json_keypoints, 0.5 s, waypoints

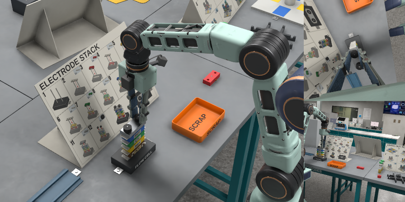R 481 27 167, 0 0 -100, -99 10 0, 25. Base. Camera -180 880 1182, 43 -61 -67, -81 -59 1
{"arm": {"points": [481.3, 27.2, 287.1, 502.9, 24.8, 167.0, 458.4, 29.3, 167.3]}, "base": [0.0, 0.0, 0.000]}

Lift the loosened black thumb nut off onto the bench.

{"arm": {"points": [479.5, 27.7, 287.2, 489.1, 42.3, 167.2, 470.1, 12.2, 167.3]}, "base": [0.0, 0.1, 0.000]}
